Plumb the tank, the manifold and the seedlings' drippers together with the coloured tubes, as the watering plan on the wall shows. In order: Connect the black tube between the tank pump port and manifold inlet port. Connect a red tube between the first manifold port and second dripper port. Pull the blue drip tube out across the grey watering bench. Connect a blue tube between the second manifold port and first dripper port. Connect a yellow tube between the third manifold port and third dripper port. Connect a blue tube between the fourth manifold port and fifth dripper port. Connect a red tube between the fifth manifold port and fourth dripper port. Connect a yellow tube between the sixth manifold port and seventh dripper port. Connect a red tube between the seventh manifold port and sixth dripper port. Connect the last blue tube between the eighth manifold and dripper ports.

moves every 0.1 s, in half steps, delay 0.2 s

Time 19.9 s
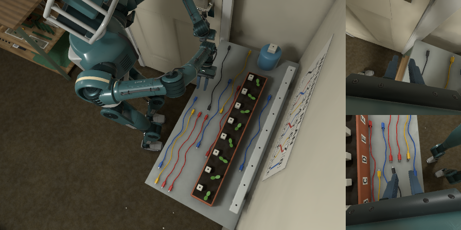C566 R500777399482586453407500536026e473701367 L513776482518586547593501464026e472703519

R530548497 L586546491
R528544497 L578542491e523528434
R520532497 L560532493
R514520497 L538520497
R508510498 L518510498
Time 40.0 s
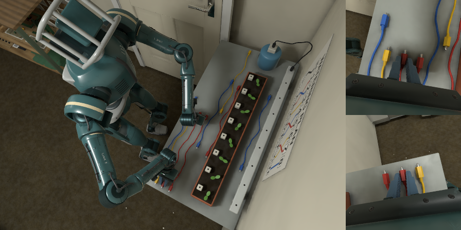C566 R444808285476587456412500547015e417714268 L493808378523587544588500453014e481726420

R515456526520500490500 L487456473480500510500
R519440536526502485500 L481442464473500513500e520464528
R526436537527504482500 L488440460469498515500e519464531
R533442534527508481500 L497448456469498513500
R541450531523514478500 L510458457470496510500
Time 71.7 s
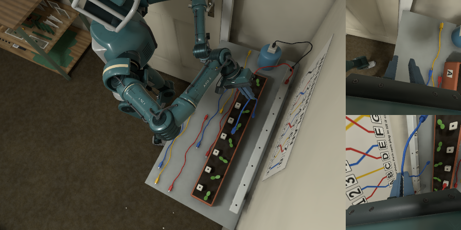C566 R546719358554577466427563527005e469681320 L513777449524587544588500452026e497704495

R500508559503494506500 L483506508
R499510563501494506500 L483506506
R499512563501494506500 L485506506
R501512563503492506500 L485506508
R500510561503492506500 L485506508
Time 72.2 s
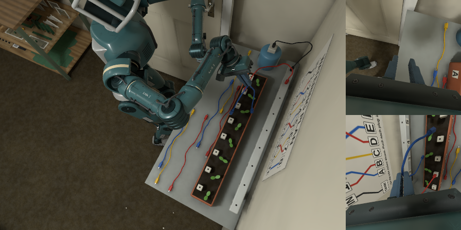C566 R546721373552580469423559525005e475678327 L509778451524587544588500452026e497705497

R498510561503494506500e526490541 L483506506
R499510563503494506500e524488543 L483506506
R499510563501492506500 L483506508
R498510561501492506500 L485506508
R500510561503494506500 L483506506
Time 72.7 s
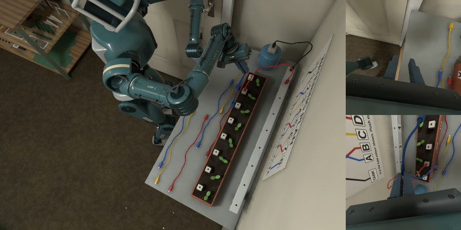C566 R546724390549584475418554521005e483676337 L504780453524587544588499452026e497706498

R498510561503494508500 L483506506
R498510561503492506500 L483508506
R499510563503492506500 L485508508
R499512563501494506500 L485506508
R498510561501494506500e515498552 L483506508
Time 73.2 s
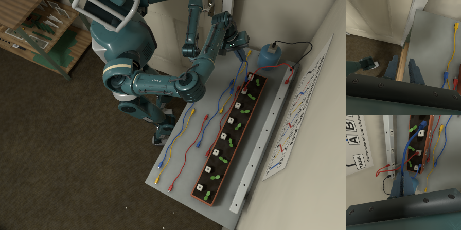C566 R546727407545587479414549516005e490677349 L499782455524587544588500452026e497707500

R498510561503494506500 L483506506
R498510561503494506500 L483506506
R498510561501492506500 L485506506
R500510561501492506500 L485506506
R498510561503494506500 L483506508
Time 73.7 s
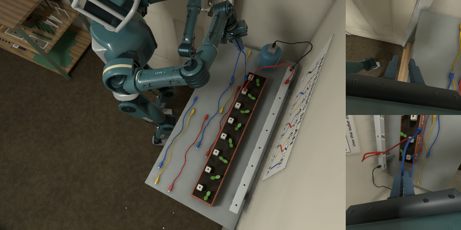C566 R546730426540590483410542511005e495679366 L495783457524587544588499452026e497708501

R498512559503494506500 L483506508
R497514553503494506500e502504546 L485506506
R498516547503494504500e502506540 L487504506
R497520539503496504500 L489504506
R497524533501496504500 L490504503
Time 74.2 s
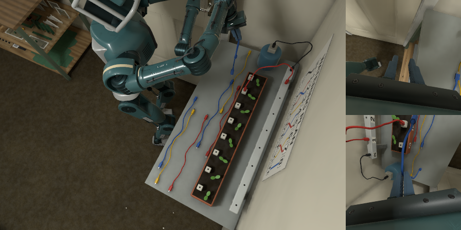C566 R546733440536592487408538507005e496681377 L491785459524587543588500452026e496710502

R498526527500496502500 L492504503
R497528521500496502500 L492502503
R496530515 L494502503
R495530511502498502500 L496502503
R497530505
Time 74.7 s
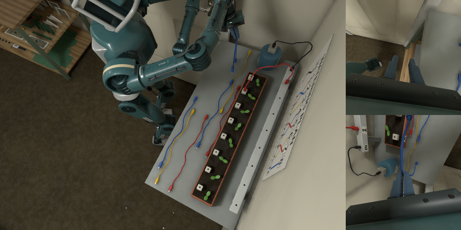C566 R546740447534593489406535504005e497685385 L488786460524587543588499452026e496711502

R496528499 L498500500
R495526495
R497524494
R499518494
R497514496
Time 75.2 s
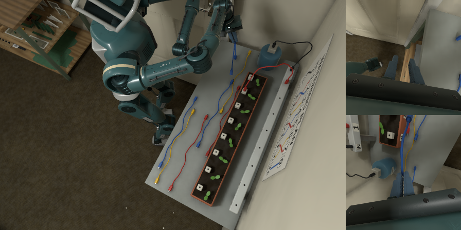C566 R544749448534594490406534504005e498690384 L488786460524587543588500452026e496711503

R497512496
R497510496498500500500
R495508495496502503500
R490510489493506505500e499498508
R483516478487510506500e497494510
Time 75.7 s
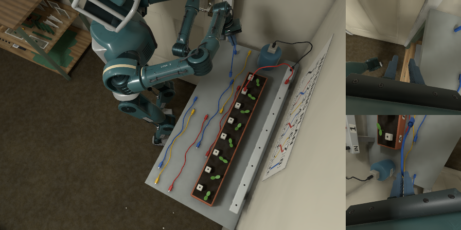C566 R544752447533594489406534503005e499691383 L488786460524587543588500452026e496711503

R477522469483514508500
R470530462478518513500
R466534458474518514500
R462534457474520514500
R461532455474520514500
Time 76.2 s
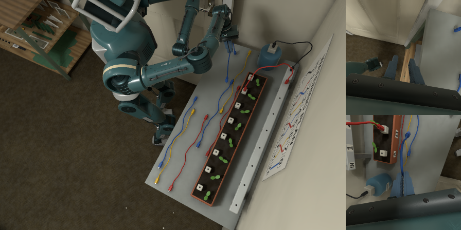C566 R538758439522593471404526511005e498692386 L488786460524587543588500452026e496711503

R461534455472520516500
R464534457474522516500
R462538459476522515500
R462542461480524515500e499526510
R462546463484526514500e500520512
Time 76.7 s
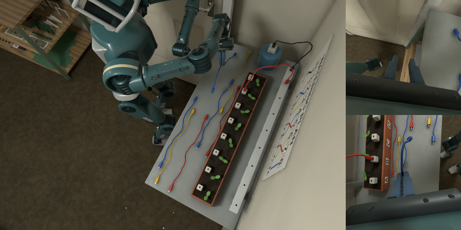C566 R527767427501584446405517525005e499699390 L488786460524587543588500452026e496711503

R463550465486528516500e499526504
R465554469492526513500e501538492
R472558474497522508500
R481564480503516504500
R486566488506508499500
